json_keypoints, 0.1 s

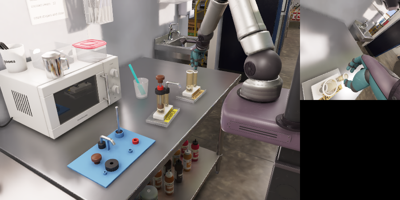R 443 -396 169, 1 -2 -100, 55 -84 2, 28, tips 15 25 124, 24 68 125, 6 68 125, -10 41 62, -22 40 56. Base. Camera -24 889 660, 45 -76 -46, -87 -50 -3
{"arm": {"points": [441.2, -394.6, 289.4, 429.8, -376.4, 169.0, 456.1, -416.4, 169.9], "thumb": [15.0, 24.8, 124.5], "index": [23.9, 67.7, 125.3], "middle": [6.0, 67.7, 125.1], "ring": [-10.3, 40.8, 61.5], "little": [-22.0, 40.4, 55.6]}, "base": [0.0, 0.0, 0.000]}

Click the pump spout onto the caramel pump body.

{"arm": {"points": [438.6, -348.5, 320.2, 438.3, -341.1, 197.8, 467.0, -381.9, 205.7], "thumb": [15.0, 23.9, 124.4], "index": [23.9, 69.1, 125.3], "middle": [5.9, 70.2, 125.1], "ring": [-10.3, 39.6, 63.8], "little": [-21.7, 40.5, 56.8]}, "base": [0.0, 0.1, 0.000]}
